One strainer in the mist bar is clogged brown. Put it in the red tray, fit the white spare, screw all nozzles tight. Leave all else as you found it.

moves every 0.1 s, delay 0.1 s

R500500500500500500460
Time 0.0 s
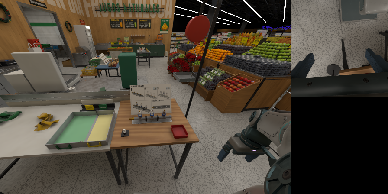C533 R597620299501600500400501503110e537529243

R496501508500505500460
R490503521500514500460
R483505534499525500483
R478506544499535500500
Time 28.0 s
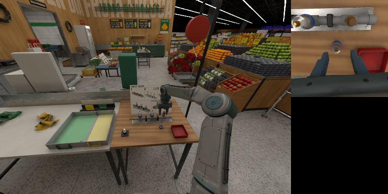C533 R538642402500600500599500514046e570568324

R510508531
R508515522
R505518513
R502517506
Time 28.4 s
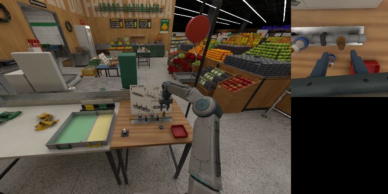C533 R542645413500600500599500514046e568575330

R500517501
R500517499
R500513500
hold
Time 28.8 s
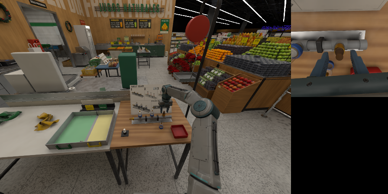C533 R542653415500600500599500514046e568579332

hold
R500499499500500500495
hold
R500500500500500500495
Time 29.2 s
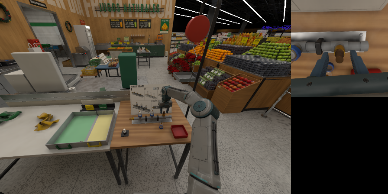C533 R542654415500600500599500514042e568579332

hold
R500500500500500500495
hold
R500500500500500500495
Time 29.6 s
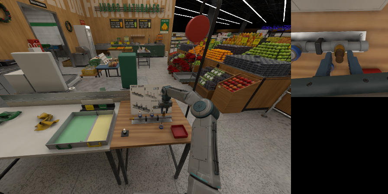C533 R542654415500600500599500514032e568579332

hold
R500500500500500500495
hold
R500500500500500500495
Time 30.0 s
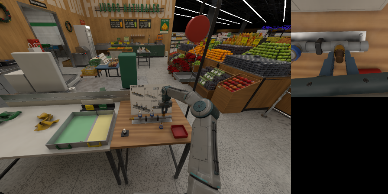C533 R542654415500600500599500514022e568579332

hold
R500500500500500500495
hold
R500500500500500500495
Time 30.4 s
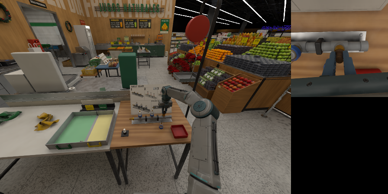C533 R542654415500600500599500514014e568579333

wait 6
R500501499
hold
hold
hold
R500489500500501500500
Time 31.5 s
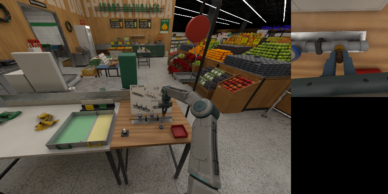C533 R542654415500600500599500514014e568579332

R502477499500503500500
R508472490500505500500
R515475480500506500500
R523485469500507500500e523475471
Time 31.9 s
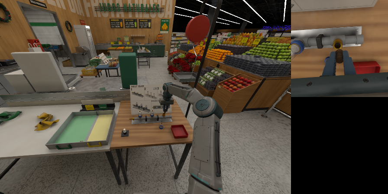C533 R544645412500600500600500509014e569575330

R529495461500507500500
R531502458499507501500
R530507458499507501500
R529515461500507500500
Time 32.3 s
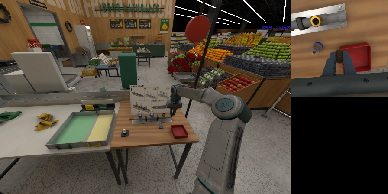C533 R558644393500600500600500497014e581561311

R527521464500507500500
R521523471499505500500
R514521480499504500500
R507513490
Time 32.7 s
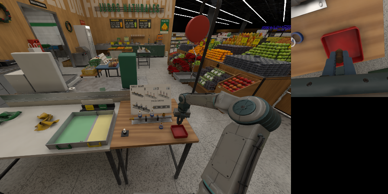C533 R567653381500600500599500490014e585558304

hold
hold
hold
hold
R500512500
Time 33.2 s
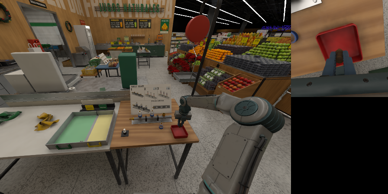C533 R568655379500600500599500488014e586558302

R500525500
R500529500
R500526499
R500519500
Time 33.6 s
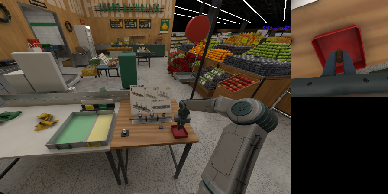C533 R568665379500600500599500488014e588561305

R500512500
hold
hold
hold
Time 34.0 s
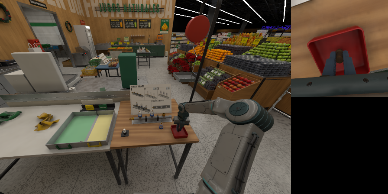C533 R568669379500600500599500488014e588564308

R500501500500500500522
hold
hold
hold
R501492500
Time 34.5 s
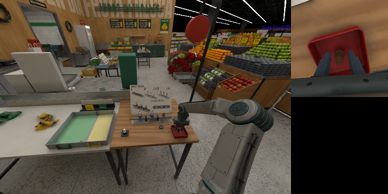C533 R568669379500600500599500488036e588564308

R501479500500499500500
R493470500500498500500
R481468500500497500500
R467474501500496500500
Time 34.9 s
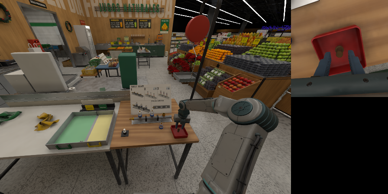C533 R567661379500600500599500490036e587560305

R455486501500497500500
R448495502500497500500
R445499501500496500500
R445500501500496500500e479502517
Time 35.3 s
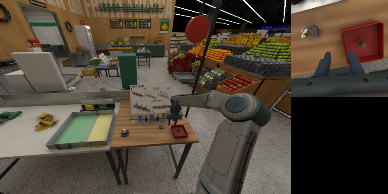C533 R549654380500600500600500495036e579556307

R445500501500497500500e479504518
R445500501500497500500
R445500501500496500500
R445500501500496500500
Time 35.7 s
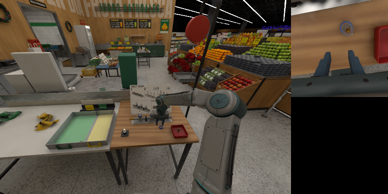C533 R522654380500600500600500501036e565558317

R446500502500497501500
R445500501500497501500
R445500501500496500500
R445500501500496500500
